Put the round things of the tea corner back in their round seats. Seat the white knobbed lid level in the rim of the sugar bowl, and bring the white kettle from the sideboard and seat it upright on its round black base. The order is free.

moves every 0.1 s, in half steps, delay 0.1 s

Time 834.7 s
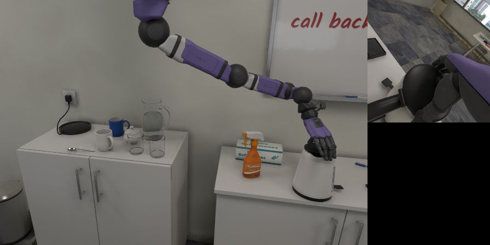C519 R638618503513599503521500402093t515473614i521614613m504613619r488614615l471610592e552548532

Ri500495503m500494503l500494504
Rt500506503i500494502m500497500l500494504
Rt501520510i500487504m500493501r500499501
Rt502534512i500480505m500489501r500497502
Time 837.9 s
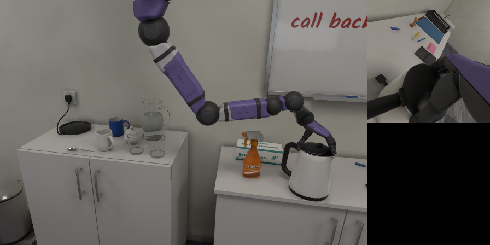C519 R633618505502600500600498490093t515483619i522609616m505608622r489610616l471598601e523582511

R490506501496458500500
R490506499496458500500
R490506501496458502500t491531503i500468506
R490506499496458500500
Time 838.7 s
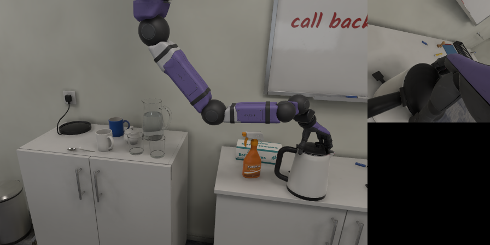C519 R631617506506600495590497544093t515483619i522609616m505608622r488610616l471598601e529576498

R488506499496458500500
R488506499496458500500
R488506501496458500500t492529503m501479502
R490508499498458500500
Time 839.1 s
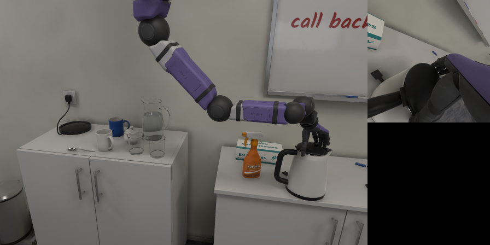C519 R630617506509599494575497567093t515483619i522610616m505608622r488610616l471598601e534571493

R490508499498458500500
R490506499498458500500
R488506501498460500500t494529503i499467506
R488506499498464500500
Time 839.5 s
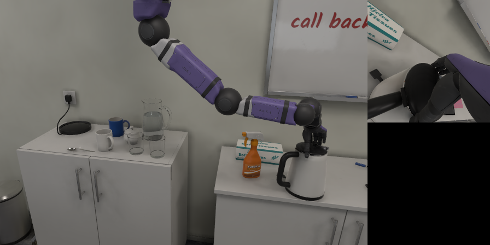C519 R629618506512599496553497585093t514483619i522609616m505608622r488609616l471598601e540562489

R490506499498468500500t495529503
R492506499498474500500
R494506500498480500500t496529503m500479502
R494506500498484502500
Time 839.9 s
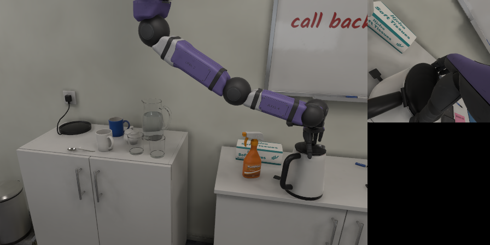C519 R627618506514599498533497594093t514483619i522610616m505608622r488609616l471598601e546552485

hold
Rt497529504i500466507
hold
hold
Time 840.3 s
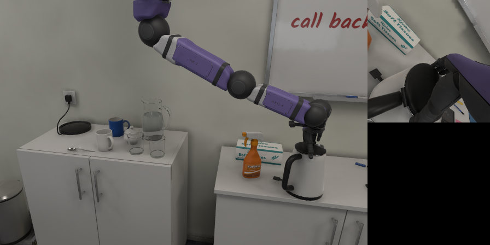C519 R627618506514599499527497596093t514483619i521610616m504608622r488609616l471598601e549547484

R498502502500500500500
hold
R500502502t499529504r499499501
Rr499500500
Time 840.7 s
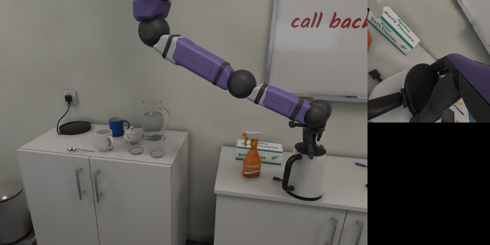C519 R627618505514599500527496596093t514482619i522609617m505607623r488608617l471598601e549546484

R500500502500500500500
Rt500529504r500498501
Rm500481502r501500500
hold
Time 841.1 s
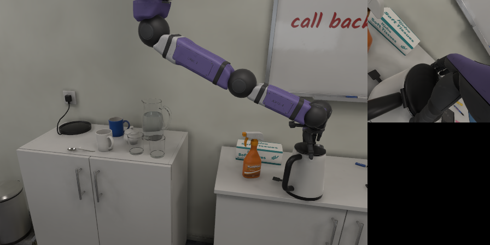C519 R627618505514599501526496596093t514482619i522608617m505607623r487608617l471598601e549545483

Rt500529504i498472506m500482502r500499500
Rt500515504i499486505m500491502
Rt499500500i501500500m500501500r499500500
Rt499498499i500501499m500501499r500502499l500501499
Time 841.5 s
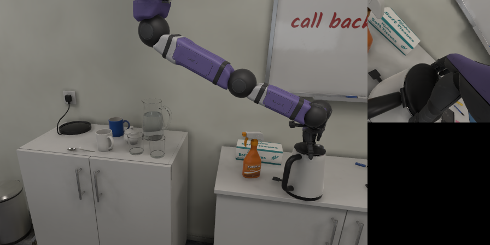C519 R627617505514599500526496596093t515482619i522609617m505607623r488608617l471598601e549545483

Rt498498498i500503498m500503498r500504498l500502499
Rt500497498i500503498m500503498r500505497l500503498
Rt503495496i500508494m500509494r500510494l500510493
Rt501491493i500511491m500510492r500514490l500515489
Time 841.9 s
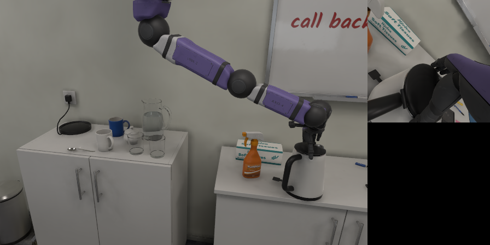C519 R627618505514599500527496596093t514478617i522612615m504610621r488611615l471600599e549546484

R500500500t498494490m500509492r500511492
Rt499499496i500506494m500507495r500504497l499508493
Ri499500498r500500501l499505495
hold
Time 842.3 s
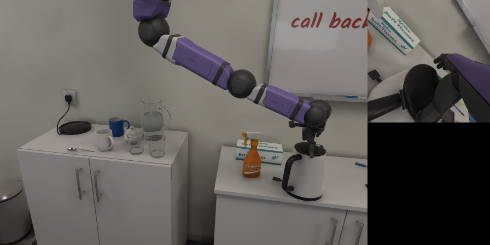C519 R627618506514599500527496596093t512471610i522623607m504621612r488624606l471614588e549546484

Ri499498501
R500496502t502500500
R498490504496500500500
R500482504496504500500
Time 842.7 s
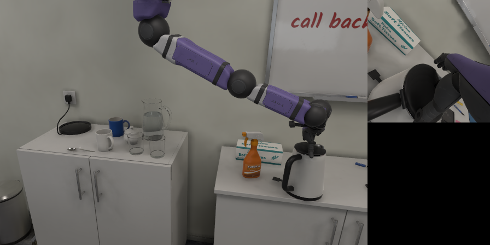C519 R627617506514599500527496596093t514471610i521622607m504623611r488624608l470617585e549546484

R502476502498510502500
R516464495504516500500
R535456490512520499500
R543454487518526497500
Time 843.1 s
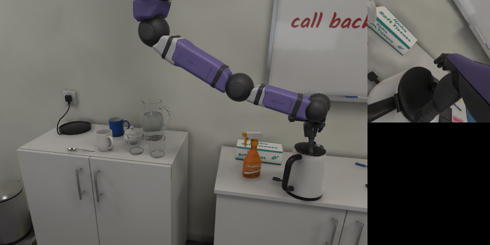C519 R628612506514599498533497594093t515472610i521622607m504623611r488624608l470618585e548549485

R541456489522530500500
R527468492526530500500
R519474491528528500500
R511480493528528500500
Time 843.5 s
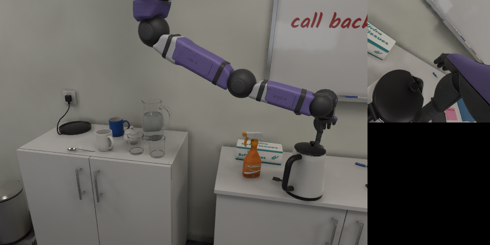C519 R636603504515598510551483585093t515472611i521622607m504623611r488624608l470618585e548545482

R506484494528528500500
R500488496528528500500
R496488496530526500500t500500501i500499501m500499501r500499501l500499501
R494490498530526498500t500500502
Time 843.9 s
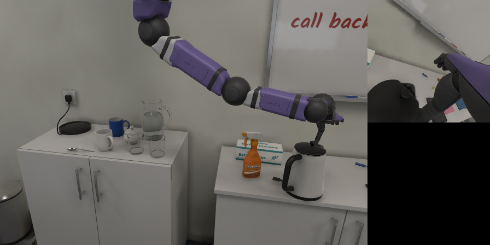C519 R638599503519595527566468568093t515472611i521622607m504623611r488624608l470618585e543553480

R494492494528528498500m500498501r500498501
R490496495528528498500t500502502i500499501
R490494497530526498500t500500501i500498501m500498501r500498501
R486496495530526498500t500502502l501499501
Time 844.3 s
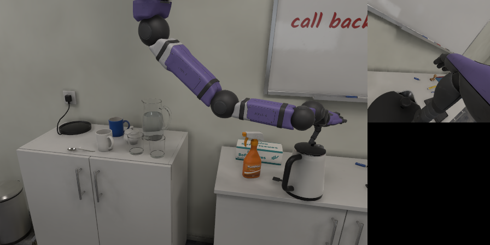C519 R637597503527587541577455545093t515472613i521620608m504622612r488622609l470617586e534565482

R484496495528526498500t500504502i500497502m500498501r500498502l501498502
R482498495528526498500t499500500i501499501
R480500495530526498500t500502501r500498502l500498502
R478500494530528498500t500508504i500496501m500497501r500499501
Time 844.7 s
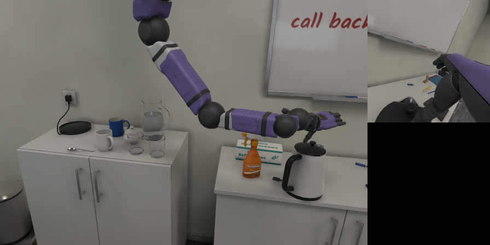C519 R634595502537577553582447520093t515475615i521618610m504620614r488620610l471615588e523576486

R474502494530526498500t500500501i500498502m500498502r500499501l500498502
R472502494530526498500t500502501i500499500m499500500r500499501
R473504490530526498500t500510504i500495503m500497501r500498501l501498502
R468506492532524498500t500501499i500499501m500498501
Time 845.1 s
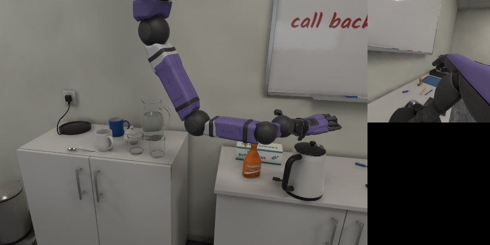C519 R629595501549564560583445492093t515478617i521616611m504618615r488618612l471613590e511586492

R466508492532524496500t500503501i500498501r500497502l500498502
R463510489532524496500t500511503i500494503m500496502
R461514491532522496500t500501500i500499501m500501500r500497502l500498502
R459516487532522494500t500509502i500496502m500498501
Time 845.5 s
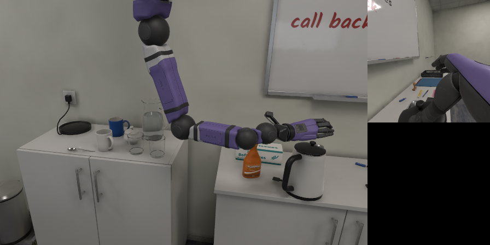C519 R622596499561548563578448465093t515485619i521612613m504615616r488615614l471611592e497593500

R457518487533522492500t500493497i500501500m500498502r500498501l500498502
R451526487533522492500t500496499i500499501m500497503r500497501l500498502
R449530486533522492500t500497499i500502499m500501500r500496502l500497502
R445540484533522490500t500511503i500496502m500498500r499496502l500497502
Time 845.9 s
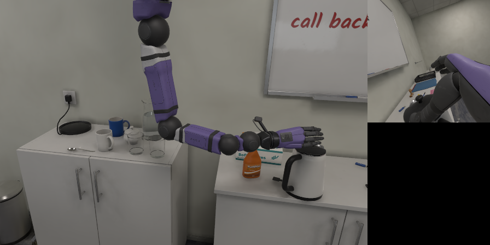C519 R613599496572530562568455442093t515486619i521610615m504613618r488613615l472608594e484597508

R443550482533522490500t500502502i500498502m500496503r499498501l500497502
R445562478533520490500i500498502m500496503r500498501
R451568477533518490500i500498502m500497503r500499501
R464572475535516490500t500507501i500495502m500497500
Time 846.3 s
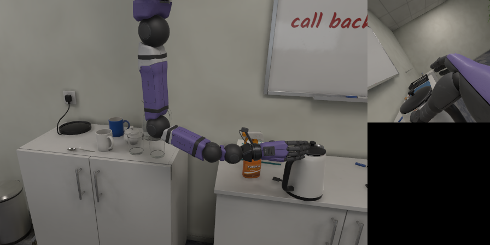C519 R602608492583512555555467423093t515489621i521608617m504610621r487609617l472604596e472598515

R473574478537514489500t500500499i500498501m500499501
R483570481533512488500t500498499
R489560483529510488500
R495546488523508490500
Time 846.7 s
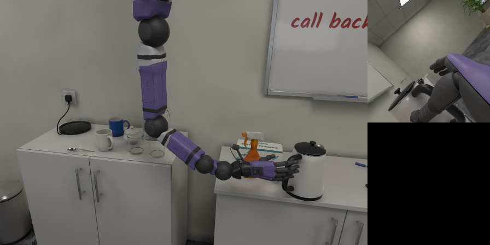C519 R595623487588492546545483412093t515489621i521605618m504608622r487608618l472604597e472598515

R497534492517506491500
R498520496510504495500
R498510498
hold
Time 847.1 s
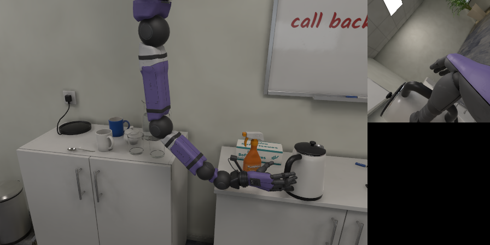C519 R594630485589481541540492409093t515487621i521606618m504608622r487608618l472604597e476598513

hold
hold
Rt507504502i500503498m500500499
Rt534524502i502511495m500509497r500503499
Rt556554490i503521487m500518494r499510495l497504497
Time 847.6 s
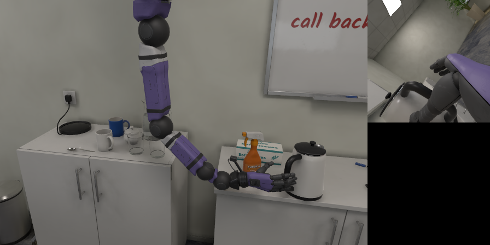C519 R594630485589481540540492408093t516488621i521606618m504608622r487608618l472604597e476598513

Rt551579470i505528479m500529487r497521487l494508494
Rt515587455m500531479r496528478l492510491
Rt486566461r496521482l492510490
Rt478536479i501505494m500509492r498509492
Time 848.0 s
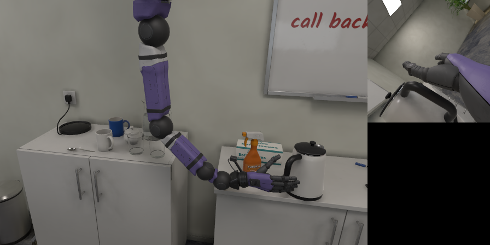C519 R594630485589481540540492408054t580567596i526635598m504638608r485629605l466612591e476598513

Rt490512492i500500499m500501500l497505494
Rt495503499i499487510m500491508r500495504l499502497
Rt501497503i498468517m501472516r501482512l501495504
Rt501496505i498461512m501456515r503465515l504478514
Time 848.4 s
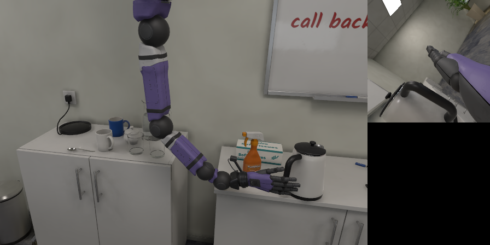C519 R594630485589481540540492408023t560602574i526635597m504645603r483637598l461619582e476598513

Rt505495503i498469506m500459507r503461510l505466514
Ri499483501m500476501r502468503l504470508
Ri499490499m500489499r501483499l502481501
Rt501498501m500495499r500492498
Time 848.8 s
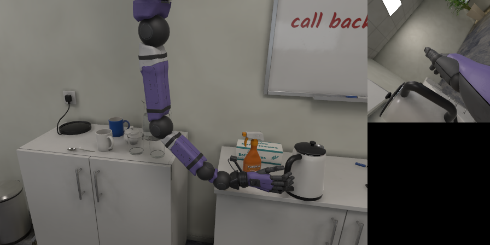C519 R594630485589481540540492408000t563597578i524594611m505598617r486595612l466587597e476598513

Rr500497499l501494499
R512498501500498500500t500499501i500499500
R530496502500496500500
R547496509
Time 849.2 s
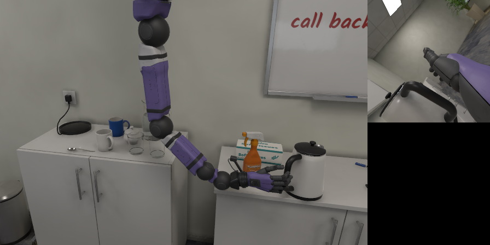C519 R595630485589481541540492409000t564596579i523589609m505593616r486587611l467577596e477598513

R556498524
R556500534
R552500534i500497500m500497500r500497500l501498500
R542500529i499485497m500483497r501484497l502487497
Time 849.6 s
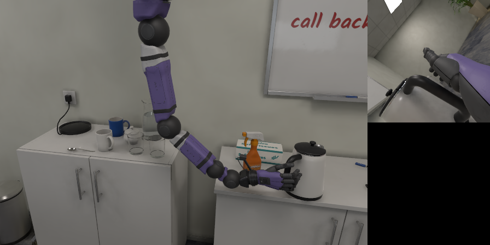C519 R605630489589480542541492409000t564596579i523589610m505593616r486587611l467576596e486597511

R532500524i499485497
R519500515i499485496m500484495r501485496l502488496
Ri500497499m500497499r500497499l501498499
Ri500497499m500496499r500497499l501498499
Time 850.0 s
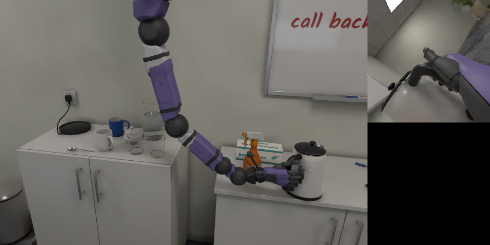C519 R612630494589480542541492409000t564596579i522573607m505576613r487571608l469563593e492595511

R502500502500498500500i500496498m500495498r501496498l500497499
Ri500495498
Ri500494497m500494497r500494497l500497498
Ri500493496m500493496r500494497l501496498
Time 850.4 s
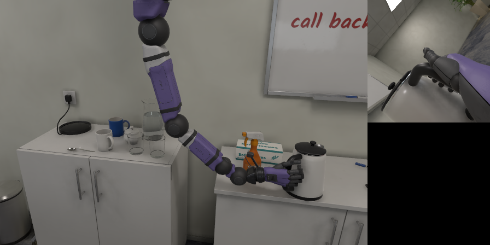C519 R612630494588481543542492410000t564596579i522568605m505570610r488566606l470560592e492595511

Ri500493496m500493495r500494496l501496498
Ri500494496m500493495r500494496l501497498
Ri500495496m500495496r500496497l500498498
Ri500496496m500495496r500496497l500498499
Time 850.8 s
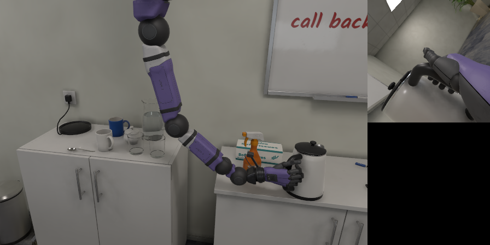C519 R612630494588481543542492410000t564596579i522560600m505561605r488559601l471556589e492595511

Ri500496496m500495496r501496497l500498499
Ri500496496m500495496r501496497l500498499
Ri500496496m500496495r500496497l500498498
Ri500496496m500496495r500496496
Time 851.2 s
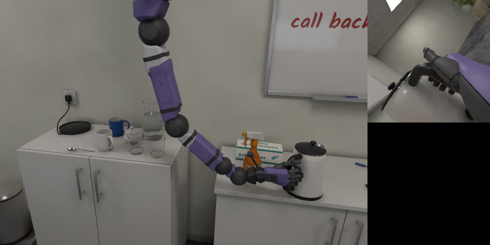C519 R612630494588481543542492410000t564596579i522555595m505555600r489554597l471553588e493595511

Rt496502500i499497496m500496495r500497496l500498498
Rt494503499i499497496m500496495r500497496
Rt493503499i500497496m500497495r500497496l500498498
Rt495502499i500497495m500497495r500497496
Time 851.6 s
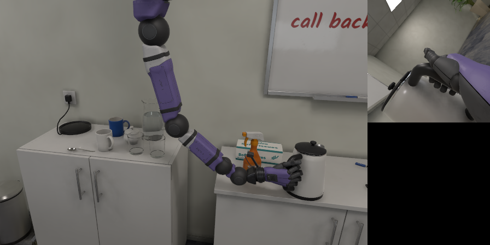C519 R612630494588481543542492410000t561597579i521550590m505550594r489549593l471551586e493595511

Rt497501499i500497495m500497495r500497496l501498498
Rt497501500i500498496m500498495r500498496
Rt498501500i500498496m500498496r500498497
Ri500498496m500498495r500498496l500499498
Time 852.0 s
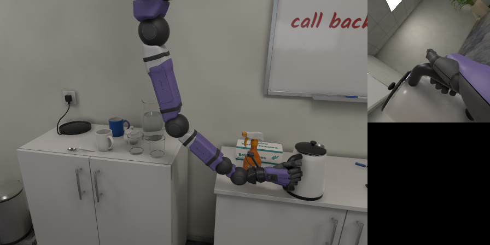C519 R613630494588481543542492410000t556599578i521547585m505546587r488546588l471549583e493595511

Rt501500500i500498496m500498495r500498496l500499498
Rt503499501i500498496m500498495r500498496l500499498
Rt506498501i500498496m500498495r500498496l500499498
Rt507497501m500499496l500498498
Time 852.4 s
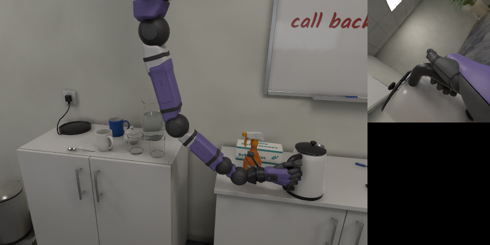C519 R613630494588481543542492410000t557599578i522546584m505544583r488543583l472548581e493595511

Ri500498495m500498495r500498496
Rm500499495r500499496l500499498
Rm500499495r500499496l500499498
Rm500499495r500499496l500499498
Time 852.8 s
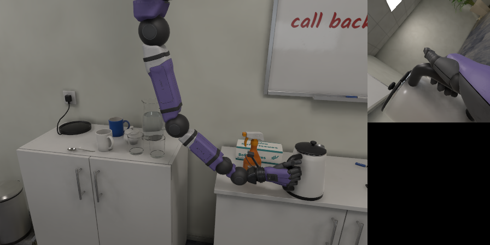C519 R613630494588481543542492410000t564596579i522545583m505541580r489541579l472546579e493595511

Ri500498495m500499495r500499496l500499498
Rm500499495r500499496l500499498
R498498500m500499495r500499496l500499498
R498494500m500499495r500499496l500499498
R498492500m500499494r500499496l500499498
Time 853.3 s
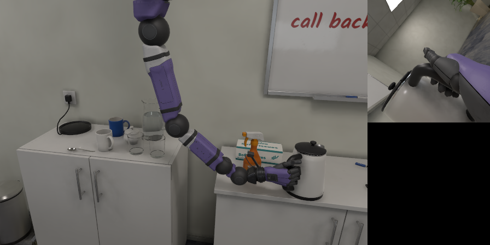C519 R613629494588481543542492410000t564596579i521545583m505538578r489539577l472544576e493595511

R500488498i500498495r500499496l500499498
R502484498m500499494r500499496l500499498
R502482500r500499496l500499498
R500482502i500498495m500499494r500499496
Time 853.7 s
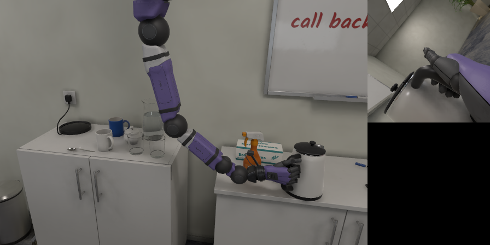C519 R612627494588480543542492410000t564596579i521543581m505536575r489537575l472543574e491596511

R500480500r500499496l500499498
R504476498i501498495m500500494r500499496
R502474498m501500494r500499496
R502462500r500499496l500499498
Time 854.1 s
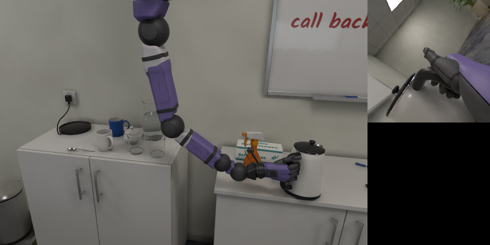C519 R612625494589482543542492410000t564596579i521542581m505535573r489535572l472542573e488596512

R504448500t497501500i500499494r500499496
R506428502502502496500t495502499m500500494r500500496
R506404502502508496500t495502499r500500496l500499498
R502390504502514494500t495502499i501499493m500500494r500500496
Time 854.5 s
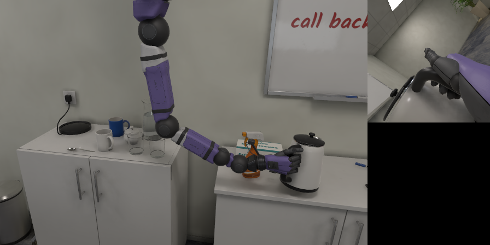C519 R612615494589483542541492409000t560598579i521542581m505534573r489533570l472541572e483597513

R502384506503522492500t496502499r500500496
R502384506505526492500t496502499r500500496l500499498
R499382508505526492500r500500496
R500382506505526492500r500500496
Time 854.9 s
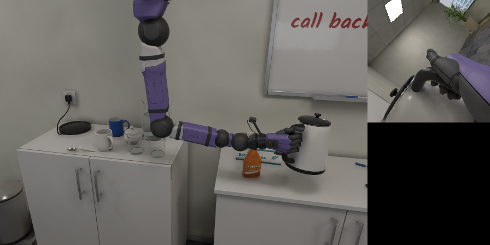C519 R612593494594482528526492404000t556600578i521541580m505534573r489532568l472540571e477598515

R502382506503528490500t499500500r500500496l500499498
R503382508503528490500r500500496
R501382508503526492500i500499493r500500496
R500386506503526492500r500500496l500499498
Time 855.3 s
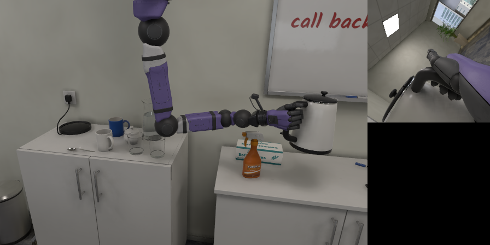C519 R611571495598480509508492401000t554600578i521541580m505534572r489531567l472539570e482597517

R502394504503524492500r500500496
R504406506503520492500r500500496
R502420504503518492500m501500494l501499498
R502438502500514494500r500500496
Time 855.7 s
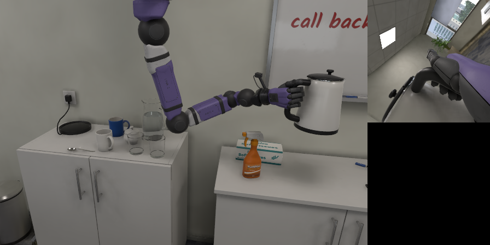C519 R610551496597479494492492401000t554600578i521541580m505534572r489531567l472538569e493595522

R504452502500510494500
R504468500500506494500l500499498
R502482500m500500494r500500496
hold
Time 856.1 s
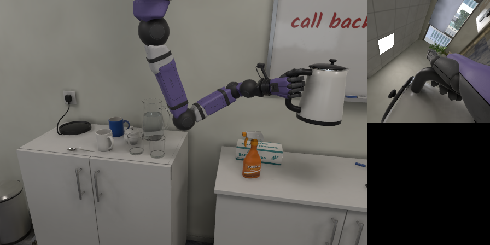C519 R610544496597478487485492401000t554600578i521540580m505533572r489531566l473537568e500593525

R502494500502500494500i501499493l500500498
R504494500503500492500m500500493r500500495
Rl500500498
hold
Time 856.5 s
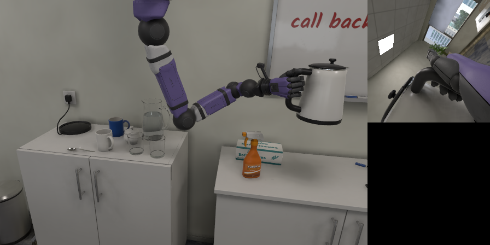C519 R610544496597477487485492401000t554600578i521540579m505533572r489530566l473536567e500593525

Rt503499501
Rt506498502l500500498
Rt508497502
R504490500t507497501
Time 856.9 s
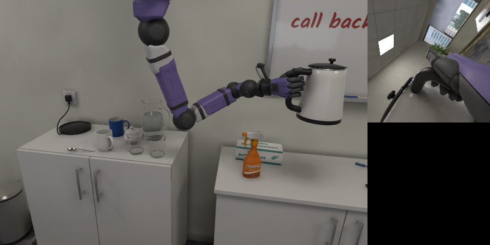C519 R610544496596477487485492401000t559598579i521540579m505532571r489530566l473536567e500593525

R504490500502500494500l500500498
hold
hold
Rl500500498
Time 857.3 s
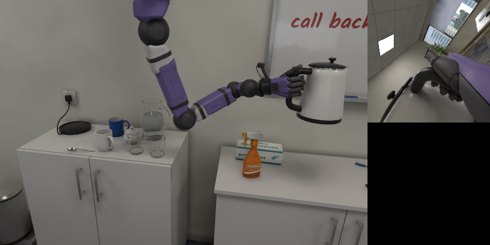C519 R611543496596477487485492401000t564596579i521540579m505532571r489530566l473535566e500593525

B499501502
B497503508
Rl500500498 B494506515
B491510524
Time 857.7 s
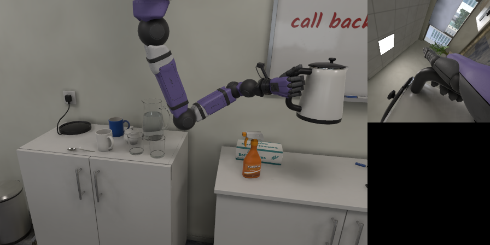C519 R611543497597477488486493401000t565596579i521540579m505532571r489530566l473535566e500593525

B488513532
R502494498500500494500l500500498 B485517540
B483521546
B481525553
